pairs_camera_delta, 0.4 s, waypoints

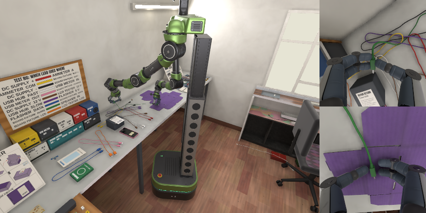R -35 -19 1926, 2 85 53, 51 -46 73, 19, tips 0 -17 127, 12 19 131, -12 19 131. L -447 -39 1666, -33 72 62, 90 3 44, 5, tips 0 12 128, 12 -10 130, -12 -10 131. Base. Camera 1757, 2 -86 -50

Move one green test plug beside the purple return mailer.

R: position x=+0 y=-4 z=-5 rotation rx=-0.3 ry=-0.4 rz=-0.4 grip=+10 thumb thumb_x=+0 thumb_y=-9 thumb_z=+4 index index_x=+0 index_y=+0 index_z=+0 middle middle_x=+0 middle_y=+0 middle_z=+0 | L: position x=-1 y=+0 z=+0 rotation rx=-0.4 ry=+0.5 rz=-0.6 grip=-5 thumb thumb_x=+0 thumb_y=-3 thumb_z=-2 index index_x=+0 index_y=+5 index_z=-3 middle middle_x=+0 middle_y=+5 middle_z=-3 | base forward=+0 left=+0 turn_left=+0.1
